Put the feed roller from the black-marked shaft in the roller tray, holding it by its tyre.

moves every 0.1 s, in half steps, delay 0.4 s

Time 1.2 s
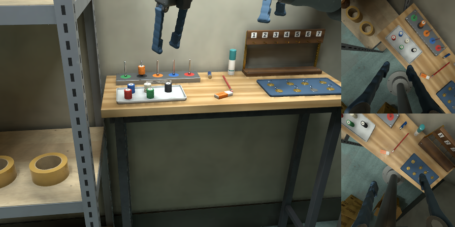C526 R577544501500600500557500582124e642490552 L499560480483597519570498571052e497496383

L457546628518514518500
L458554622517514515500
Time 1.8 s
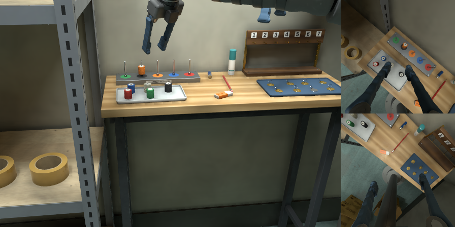C526 R577544501500600500557500582124e642490552 L489570513474590535579499561044e501504405

L488524523
hold
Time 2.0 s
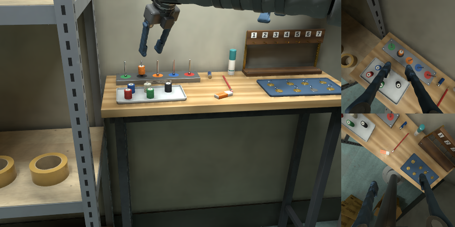C526 R577544501500600500557500582124e642490552 L485575522473588539581500559044e504509412

hold
hold
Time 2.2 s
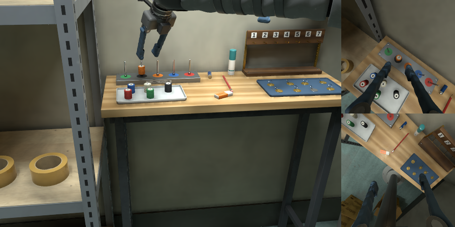C526 R577544501500600500557500582124e642490552 L483580528472587540582500558044e507513418

L491518509
L485534517
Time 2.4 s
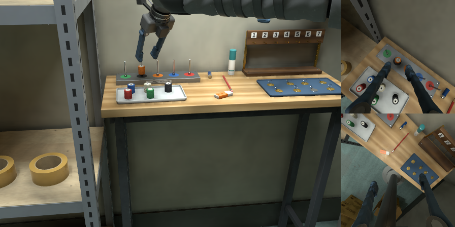C526 R577544501500600500557500582124e642490552 L482582530472587541582500558044e508515421

L480550526
L480554528
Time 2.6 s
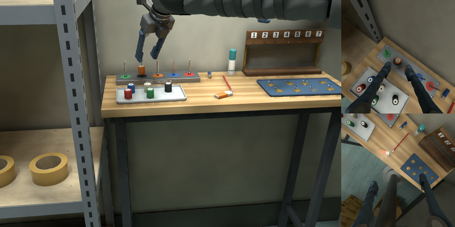C526 R577544501500600500557500582124e642490552 L482582530471587541582500558044e508515421

L480554526
L482548522
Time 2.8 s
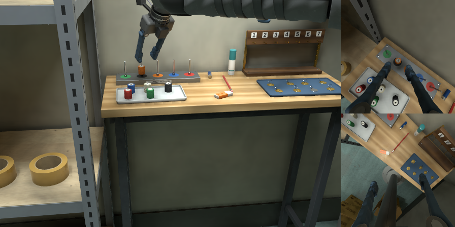C526 R577544501500600500557500582124e642490552 L481583530471587541582500558044e508516421

L488534516
hold
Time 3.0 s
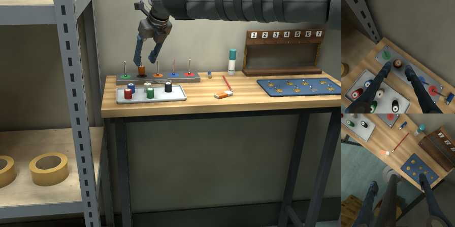C526 R577544501500600500557500582124e642490552 L479587533471587541582500558044e510518424

hold
L500500500500498500460
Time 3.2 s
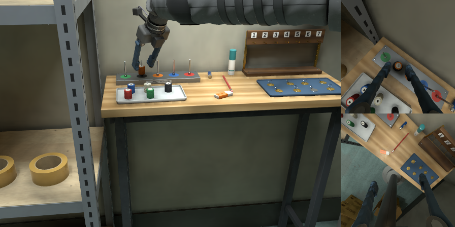C526 R577544501500600500557500582124e642490552 L478592535472587541582500558044e513521427

L500500500500498500460
L500500500500500500460
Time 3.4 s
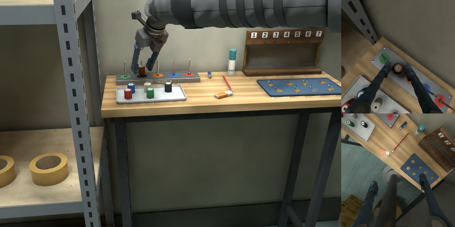C526 R577544501500600500557500582124e642490552 L477595536472587541582500558044e515524430

L500500500500500500465
hold
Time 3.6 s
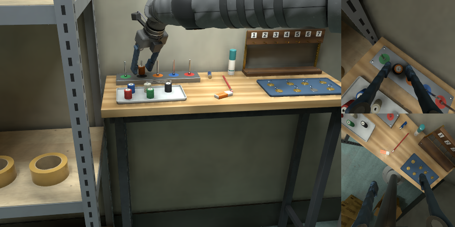C526 R577544501500600500557500582124e642490552 L476595536471587541582500558044e515524430

hold
hold
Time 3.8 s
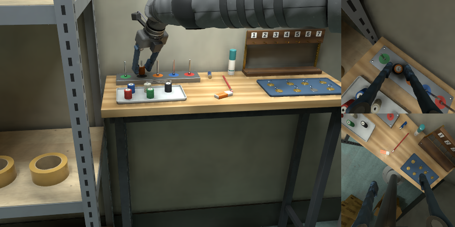C526 R577544501500600500557500582124e642490552 L477595537471587541581500558024e515524430

hold
L500482500
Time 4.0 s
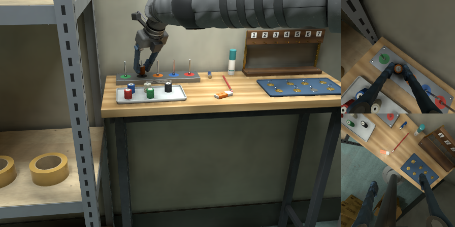C526 R577544501500600500557500582124e642490552 L477595537471587541581500558022e515524430

L500466500
L500448500e490478493
L500442500
L500438500
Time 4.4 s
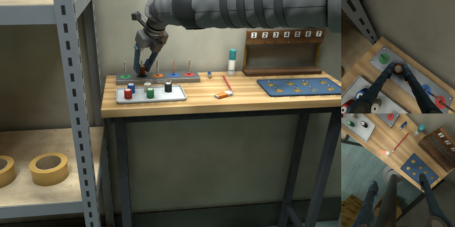C526 R577544501500600500557500582124e642490552 L477595537471587541581500558022e515524430

L502436496
L511442483500502500500
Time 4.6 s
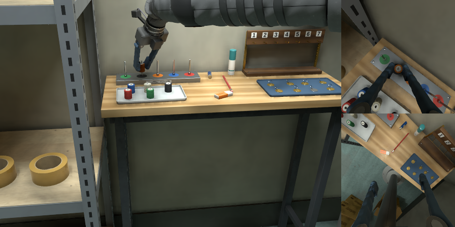C526 R577544501500600500557500582124e642490552 L477592537471587541581500558022e515523430

L524452465500506500500
L542470438500512500500
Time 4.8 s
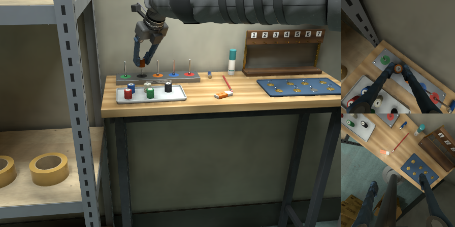C526 R577544501500600500557500582124e642490552 L477587537471587541581500558022e514521429

L558486415500520500500
L569500396498526499500
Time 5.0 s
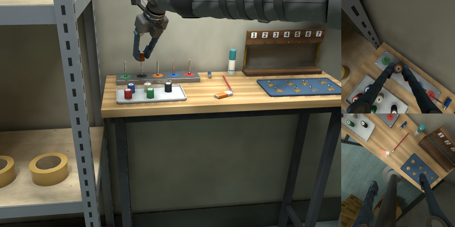C526 R577544501500600500557500582124e642490552 L477582536471587541581500558022e514518429

L575506390498528499500
L576512386499528497500
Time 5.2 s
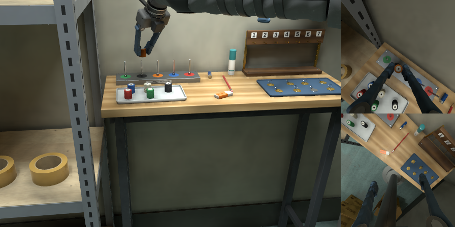C526 R577544501500600500557500582124e642490552 L479578533471586542582500557022e511515425

L576522388497530496500e467510386
L570540399497530496500e477524397
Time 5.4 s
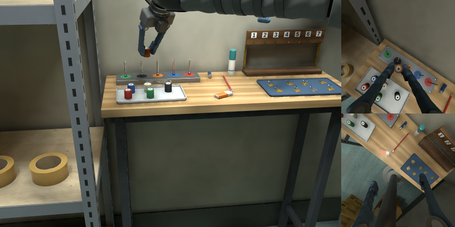C526 R577544501500600500557500582124e642490552 L484577526473586543585501552022e506513417

L560558414496528498500
L542568443498520499500
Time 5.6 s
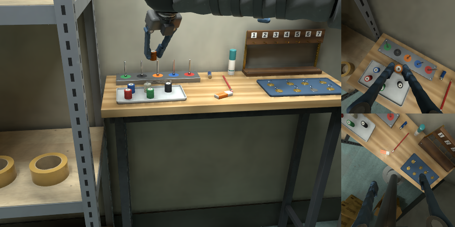C526 R577544501500600500557500582124e642490552 L490577517476586545589501545022e501512407

L523566467498512499500
L509546487
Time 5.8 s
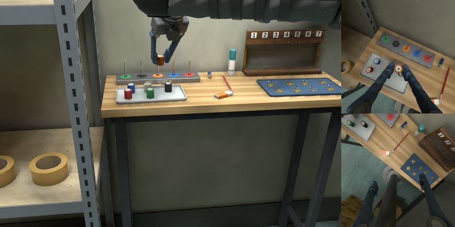C526 R577544501500600500557500582124e643490552 L496579507480586547593501538022e498512397

hold
hold
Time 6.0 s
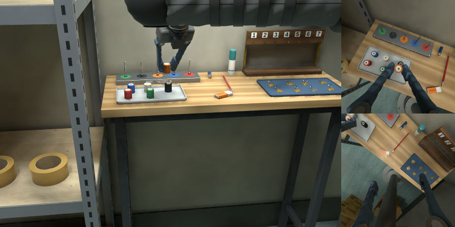C526 R577544501500600500557500582124e642490552 L501584500484586548595501530022e497515389

hold
hold
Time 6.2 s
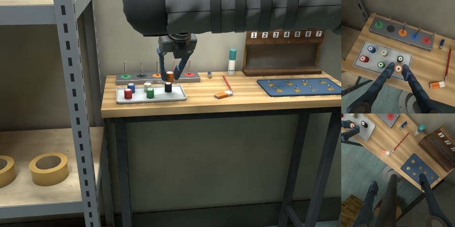C526 R577544501500600500557500582124e642490552 L502589498486587548596501527022e496518386

L502520501
L502536501501502498500
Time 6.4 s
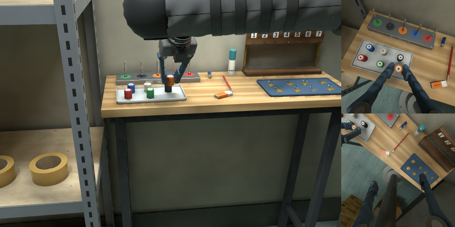C526 R577544501500600500557500582124e642490552 L503591498486587548596501527022e497519386

L502550501
L500546500
L500538500
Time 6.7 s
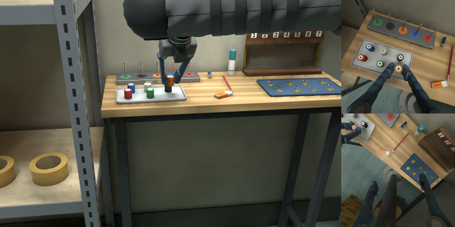C526 R577544501500600500557500582124e642490552 L502591498486587548596501527022e497519386

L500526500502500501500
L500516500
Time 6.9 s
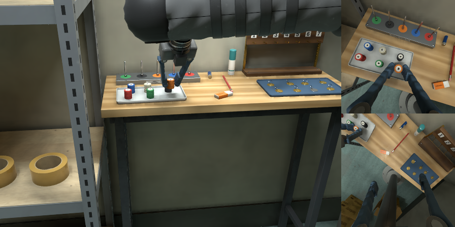C526 R577544501500600500557500582124e642490552 L503594498487587548596500526022e497521386

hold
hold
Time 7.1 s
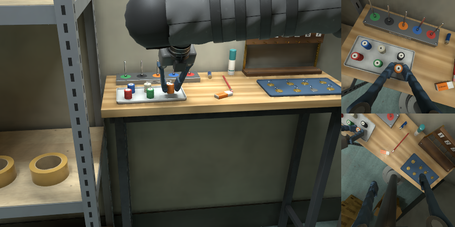C526 R577544501500600500557500582124e642490552 L503598498487587548597500526022e497523386

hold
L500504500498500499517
